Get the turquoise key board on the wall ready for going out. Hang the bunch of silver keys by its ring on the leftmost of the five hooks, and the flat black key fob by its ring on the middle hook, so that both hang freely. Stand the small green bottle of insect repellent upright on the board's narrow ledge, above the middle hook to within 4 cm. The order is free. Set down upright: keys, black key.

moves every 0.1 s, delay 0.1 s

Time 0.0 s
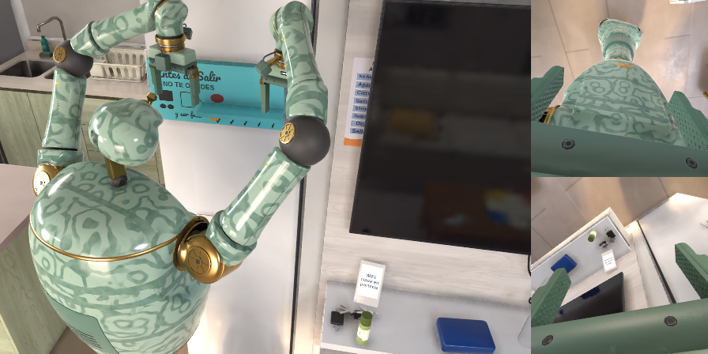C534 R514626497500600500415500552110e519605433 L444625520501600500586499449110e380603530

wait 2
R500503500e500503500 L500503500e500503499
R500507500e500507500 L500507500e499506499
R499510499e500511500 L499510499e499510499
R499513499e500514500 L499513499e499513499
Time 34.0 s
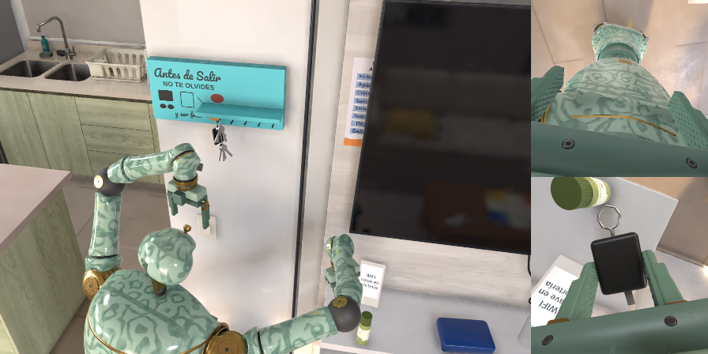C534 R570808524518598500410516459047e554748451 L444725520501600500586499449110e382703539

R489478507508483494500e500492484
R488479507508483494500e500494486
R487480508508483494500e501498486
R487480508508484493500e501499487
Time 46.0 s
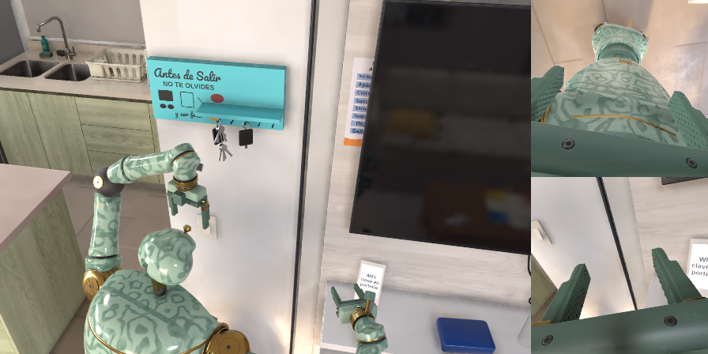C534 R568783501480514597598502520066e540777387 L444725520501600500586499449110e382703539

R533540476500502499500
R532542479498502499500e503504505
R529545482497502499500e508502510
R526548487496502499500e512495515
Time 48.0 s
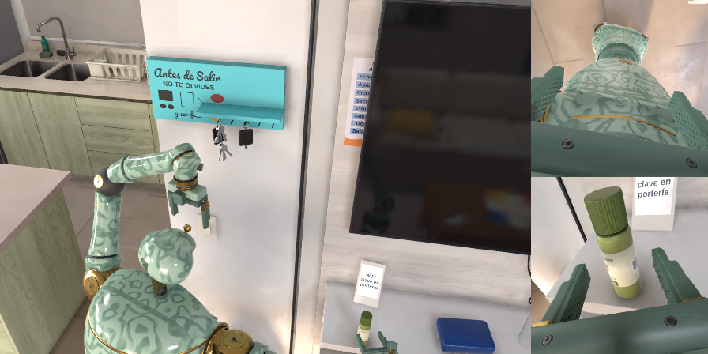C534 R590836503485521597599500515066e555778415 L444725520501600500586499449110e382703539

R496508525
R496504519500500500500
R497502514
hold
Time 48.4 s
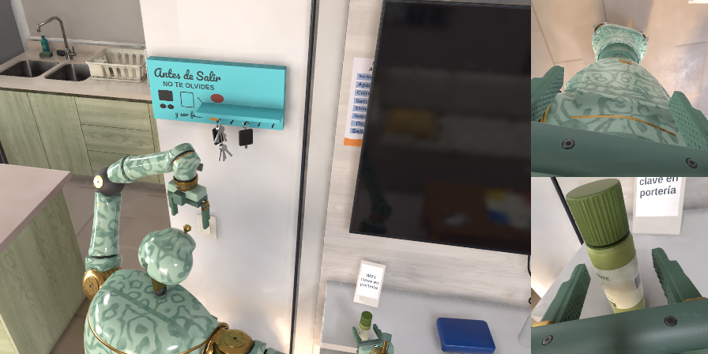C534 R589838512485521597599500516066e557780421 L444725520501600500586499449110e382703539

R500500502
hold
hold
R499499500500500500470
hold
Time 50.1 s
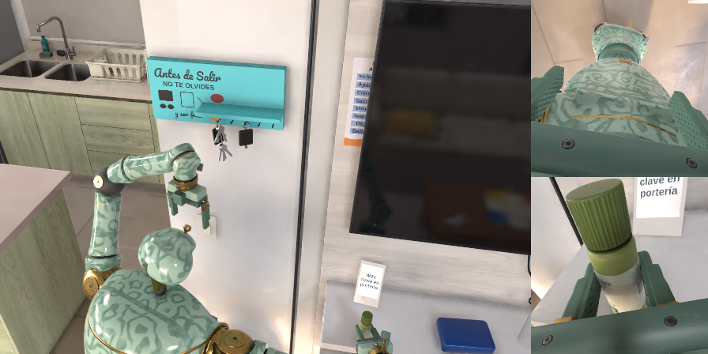C534 R589838513485521597599500515038e557780421 L444725520501600500586499449110e382703539

hold
hold
R500499500500500500504
hold
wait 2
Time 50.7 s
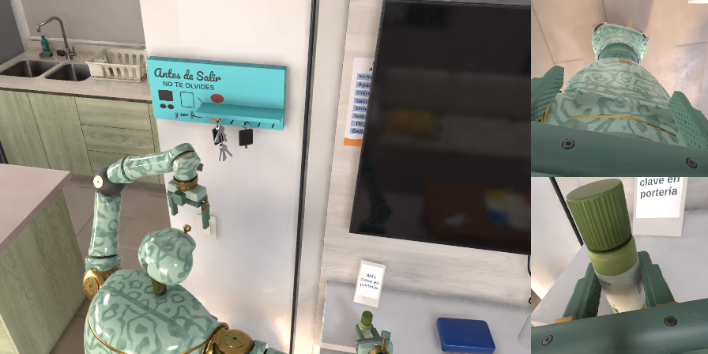C534 R589838513485521597599500515037e557780421 L444725520501600500586499449110e382703539

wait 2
R499498500 L499498499
R499493500e498499496 L499494499e500495499
R500486499e496496494 L499487498e499488498
R500479498e495491494 L498481498e498481497
R499475498e495486494 L498476498e498477494
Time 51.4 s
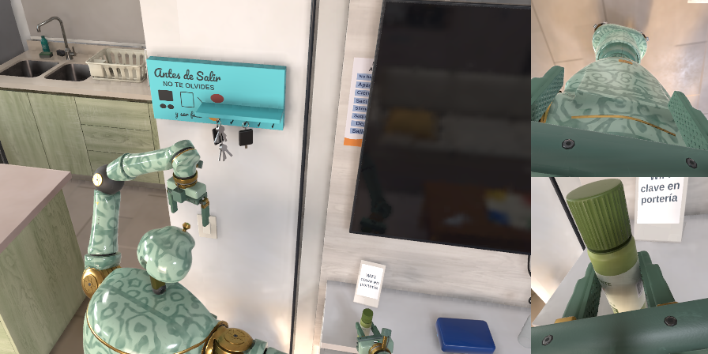C534 R589833513485521597599500516037e555778419 L444720520501600500586499449110e382698538

R499471499e495484493 L499472499e498475490
R500472500501500500500e496484494 L499473500e499475490
R500475500e496484496 L500476500e499477493
R499478500e497485498 L500478500e499479496
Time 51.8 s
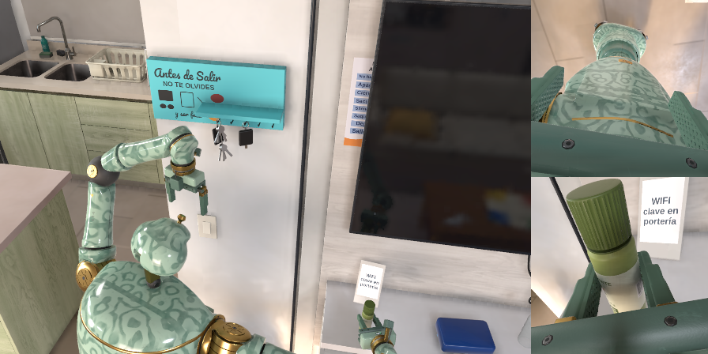C534 R589822512485520597599500516037e553771416 L444709519501600500586499449110e381688534

R500478500e497484498 L499478500e499478496
R500478500e497484498 L499478500e498478496
R499479500e497484499 L499480500e498479497
R500479500e497484499 L500480500e499479497
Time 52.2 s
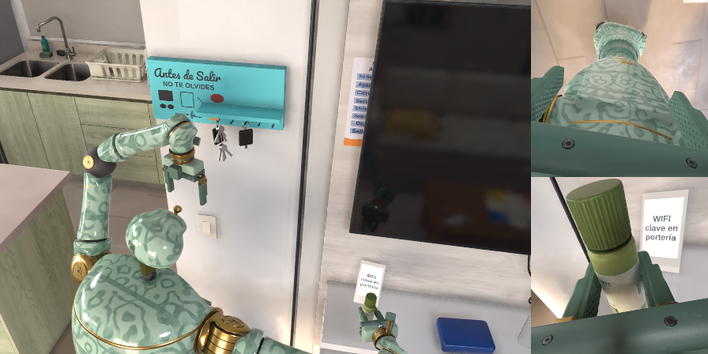C534 R589813513485520597599500516037e552765416 L444700519501600500586499449110e381679532

R500479500e497484499 L500479500e499479497
R499478500e497484498 L500478500e499478497
R499478500e497484498 L499478500e499478497
R500478499e497485498 L499478501e499478497
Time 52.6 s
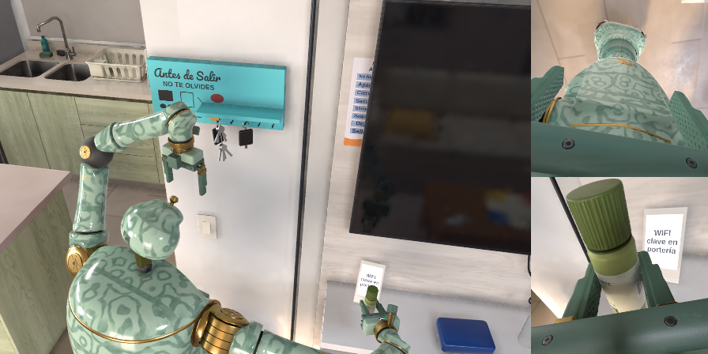C534 R589804513485520597599500516037e551758415 L444691520501600500586499449110e380670531

R500479500e496485498 L500479501e500479497
R500480500e496487499 L500480501e500480498
R500484500499500500500e496490500 L500484500e499482502
R500490500e496494501 L500490500e499486504
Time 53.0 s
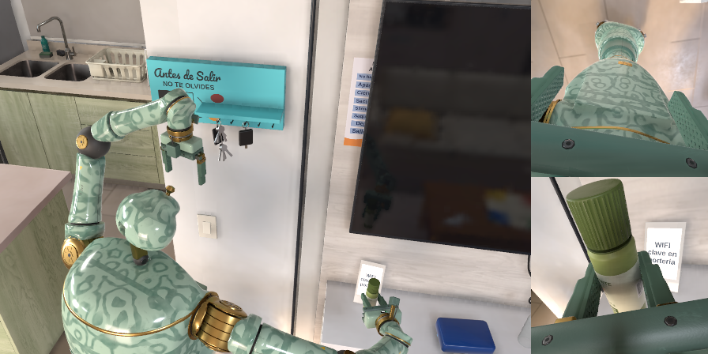C534 R589796513485521597599500516037e549753415 L444683520501600500586499449110e380662530

R499496500e497500501
hold
hold
hold
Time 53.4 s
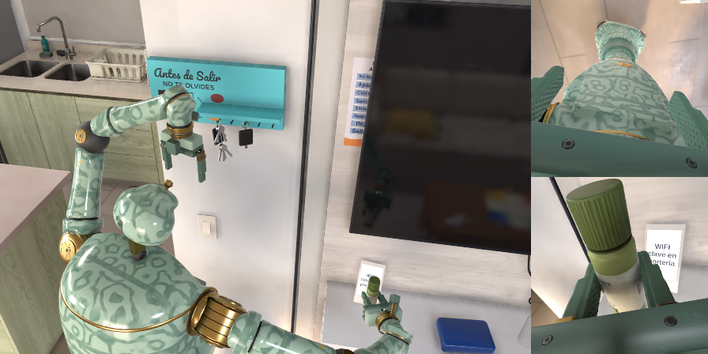C534 R589796513485521597599500515037e549753416 L444683520501600500586499449110e380660531

hold
R491486494
R483474489 L499499500
R475462485
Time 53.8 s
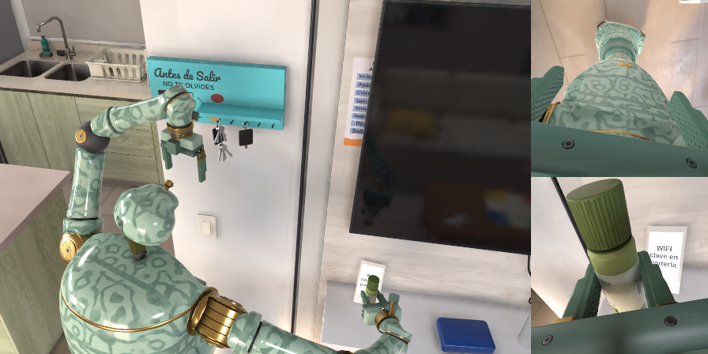C534 R586791511485521597599500515037e549749409 L445683520501600500586499449110e380660531

R471457487
R468454494501500500500
R468453502501501500500
R468454509
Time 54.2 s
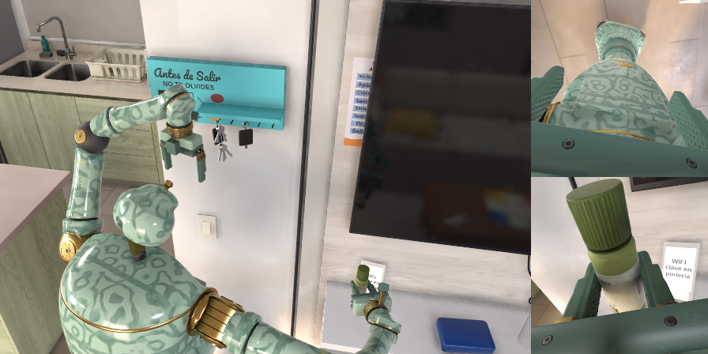C534 R573773508487521597599500514037e547734397 L444683520501600500586499449110e380660531

R468454514500501500500
R468455516
R470456517500501500500
R473460516
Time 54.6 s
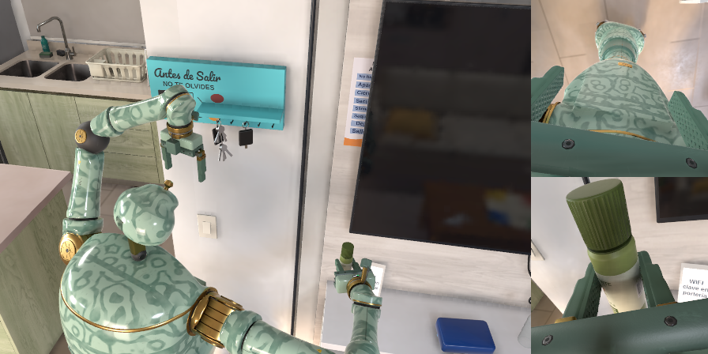C534 R561755514488521597599500512037e546727394 L444683520501600500586499449110e380660531

R475464515
R476466514
R477467514501501501500
R478468513
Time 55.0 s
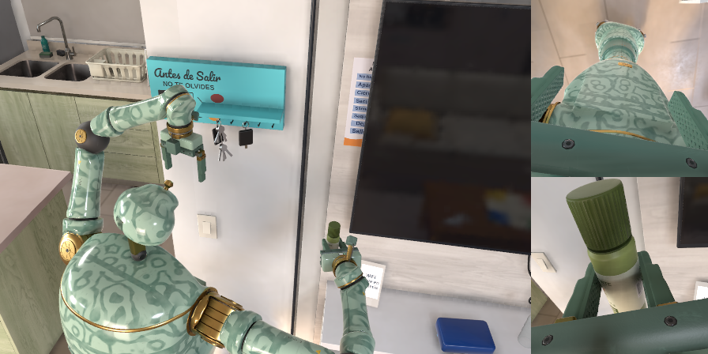C534 R551741520489521597599500512037e546727395 L444683520501600500586499449110e380660531

R476465514500502500500
R473460516
R472457518500502500500
R471456518501502500500
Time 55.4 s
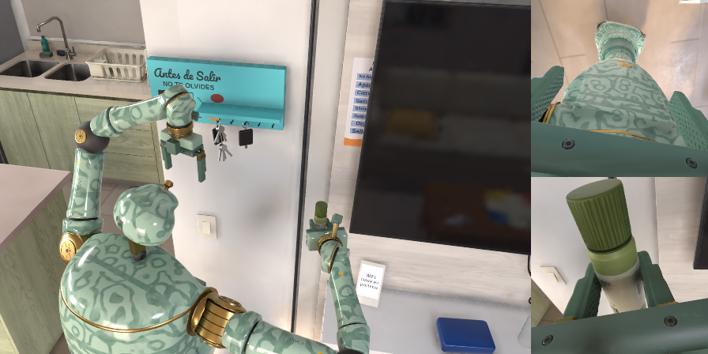C534 R540725527490521597599500510037e550734404 L444683520501600500586499449110e380660531

R471456518501502500500
R470456518501502500500e509500551
R469456518e507491552
R469456518500501500500
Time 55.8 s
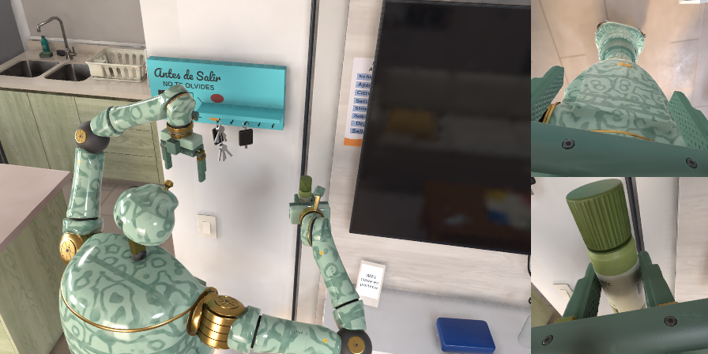C534 R527707535493520598600500507037e554735425 L444683520501600500586499449110e380660531

R469456517500501500500
R469456517
R469456517501502500500
R469456517
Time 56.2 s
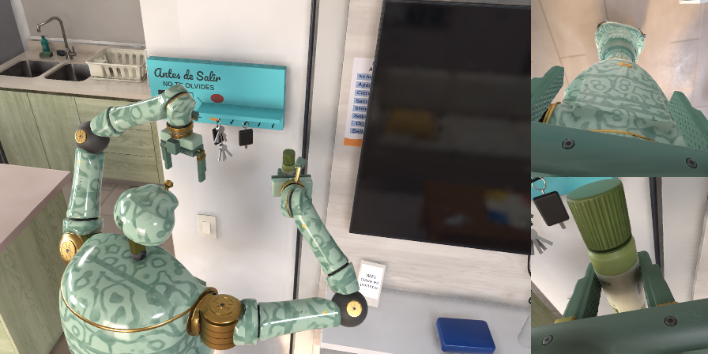C534 R515689542494521598600500506037e552724446 L444683520501600500586499449110e380660531

R469456517
R469456518500501500500
R469456518
R469456517501501500500
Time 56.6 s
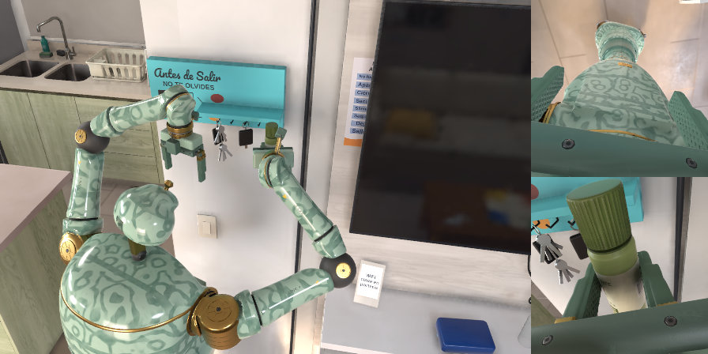C534 R502671550496521598600500504037e544708461 L444683520501600500586499449110e380660531

R470457519501502500500
R472458523
R475462530
R479466537501501500500
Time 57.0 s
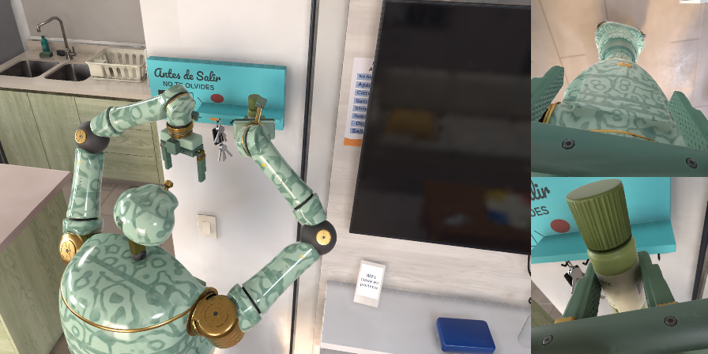C534 R490654560498521598600500502037e531692473 L444682520501600500586499449110e380660531

R484472544
R490479550501501500500
R495487550
R498493548
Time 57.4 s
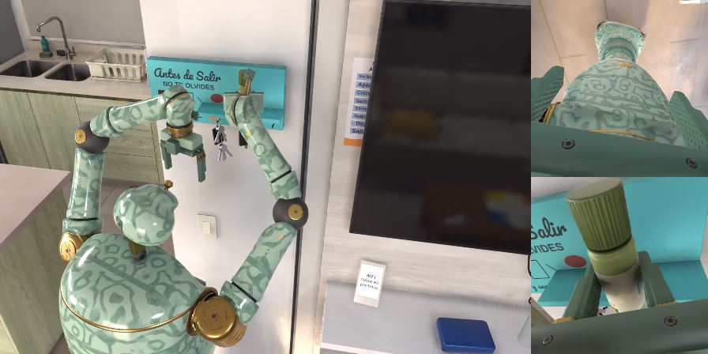C534 R485645580499522598600500501037e513685484 L444683520501600500586499449110e380660531

R500501538
R502508526
R504509514
R504505505
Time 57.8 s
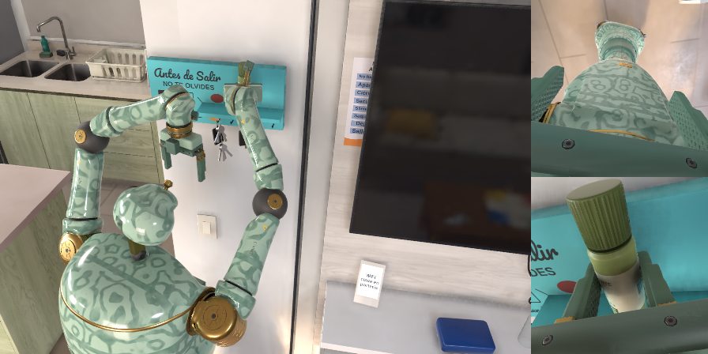C534 R485647592500521598600499501037e504686489 L444683520501600500586499449110e380660531

hold
hold
hold
R500501500
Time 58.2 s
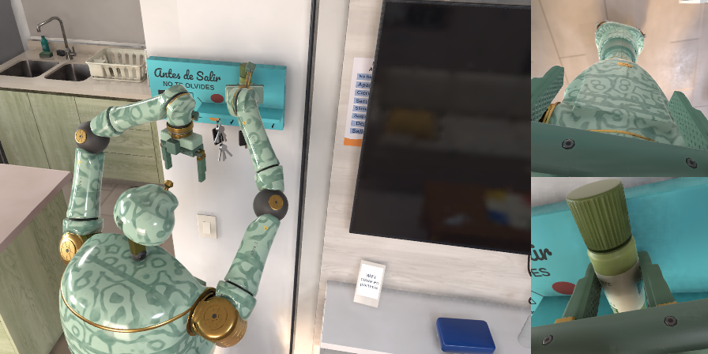C534 R485648592500520598600500501037e505686489 L444683520501600500586499449110e380660531

R500503500
R500505500
R500505499
R499505499
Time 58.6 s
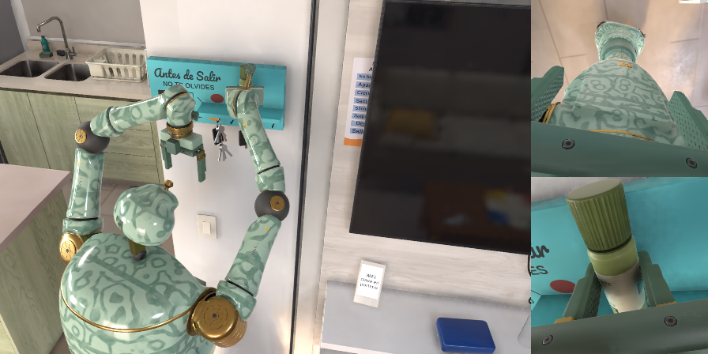C534 R485650592500520598600500501037e506687489 L444683520501600500586499449110e380660531

R499505499
R500506499
R501506499
R500499499
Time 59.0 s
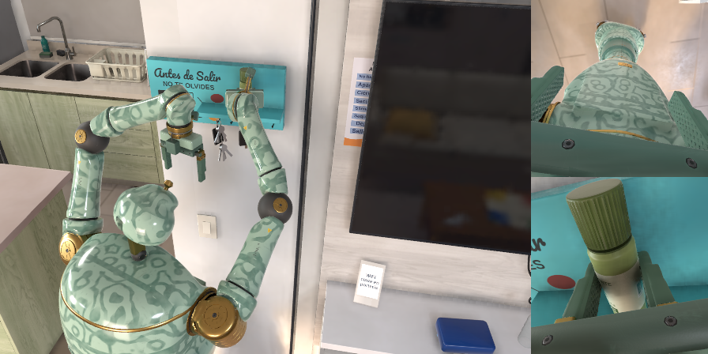C534 R485651592499520598600499501037e508689489 L444682520501600500586499449110e380660531

hold
hold
hold
hold
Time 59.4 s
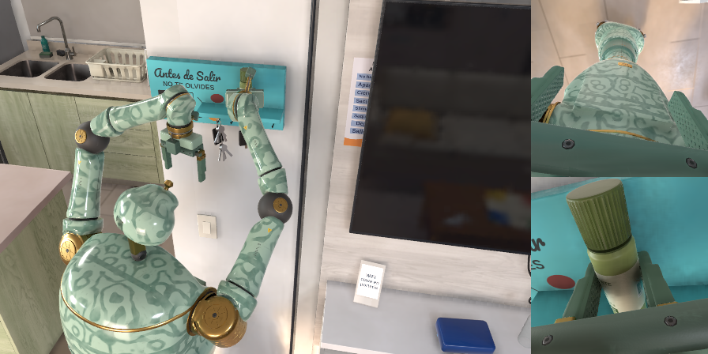C534 R485651592500520598600500501037e508689489 L444683520501600500586499449110e380660531

hold
R500499500500500500530
R500500500
hold
hold
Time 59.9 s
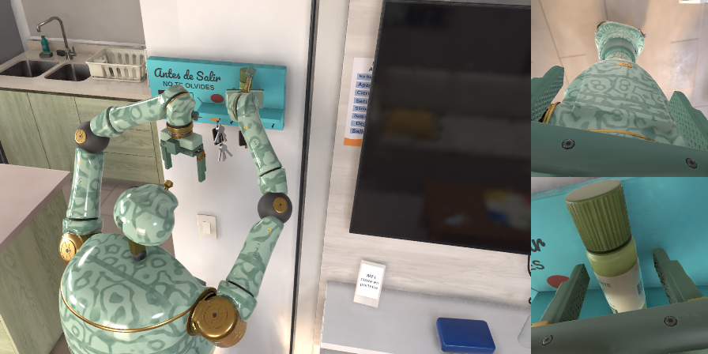C534 R485651592499520598600500501067e508689489 L444683520501600500586499449110e380660531

hold
hold
R499499498
R499499487
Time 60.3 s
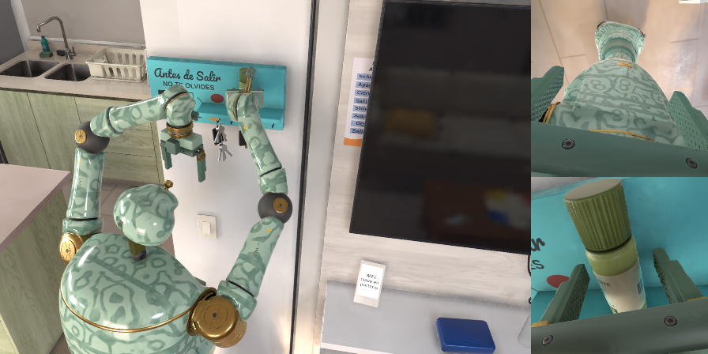C534 R485651592499521598600500501067e508689489 L444683520501600500586499449110e380660531

R500498475
R501498464
R501498459
R500498458
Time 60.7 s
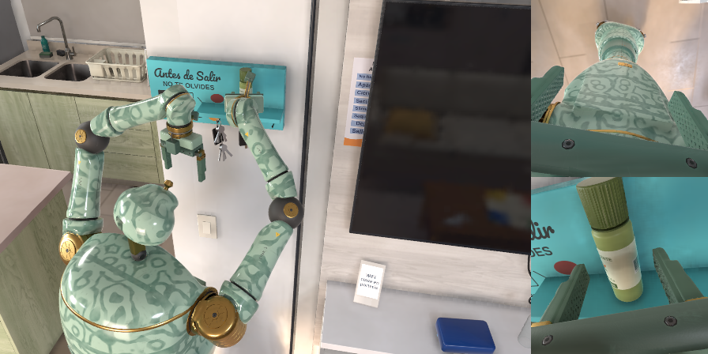C534 R485651579500520598600500500067e518689483 L444683520501600500586499449110e380660531

R499498461
R499498468
R499499476
R499499487
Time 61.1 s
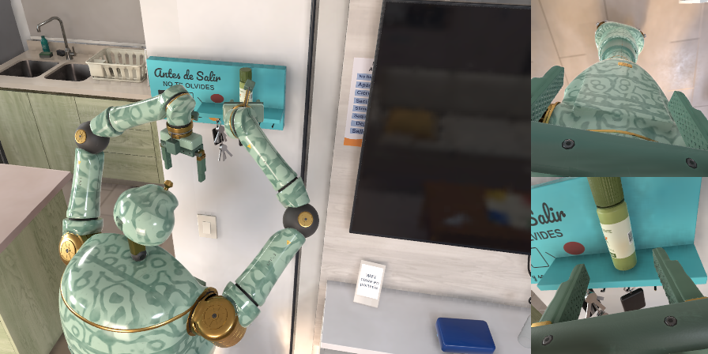C534 R485650566500520598600500500067e525688476 L444682520501600500586499449110e380660531

R500499495
hold
hold
hold
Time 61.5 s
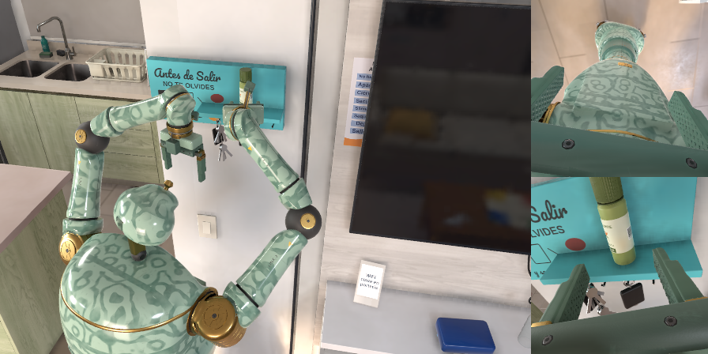C534 R485650565500521598600500501067e525688475 L444683520501600500586499449110e380660531

hold
hold
hold
hold
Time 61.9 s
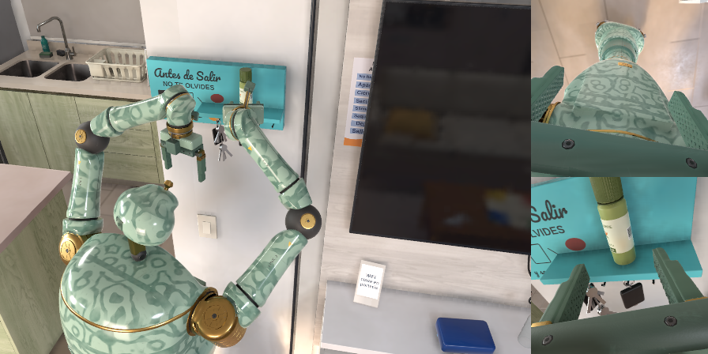C534 R485650565499521598600500501067e525688475 L444682520501600500586499449110e380660531

hold
hold
hold
hold
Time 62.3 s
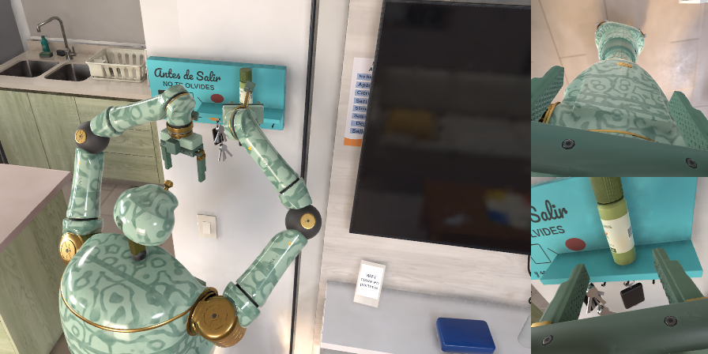C534 R485650565499521598600500501067e525688475 L444683520501600500586499449110e380660531

done
